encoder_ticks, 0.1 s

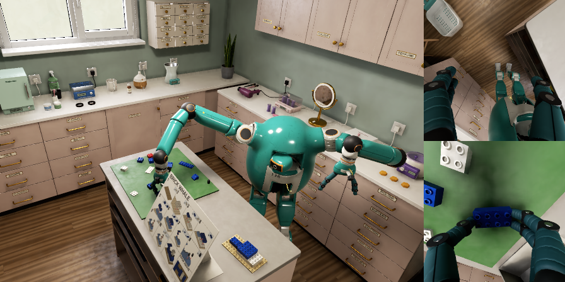R joints 48 118 -75 92 121 -56 -92, 277 -643 37, 0 2 -100, 31 95 2, 57, tips 0 -40 145, 12 35 146, -12 35 146. L joints 99 66 -50 111 -70 110 -18, 399 183 265, 0 0 -100, 0 -100 0, 126, tips 0 75 145, 12 -74 147, -12 -74 147. Torso joints 467. Base. Camera 1511 -339 1105, -86 -4 -50, -8 100 5
2593,3388,1198,3094,3426,1410,1003,57,0,-40,145,12,35,146,-12,35,146,3172,2801,1482,3308,1248,3298,1843,126,0,75,145,12,-74,147,-12,-74,147,467,0,0,2048

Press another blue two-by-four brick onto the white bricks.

2603,3428,1225,3151,3416,1390,1043,43,0,-13,139,12,14,141,-12,14,141,3171,2802,1482,3309,1248,3297,1843,126,0,75,145,12,-74,147,-12,-74,147,467,0,0,2048
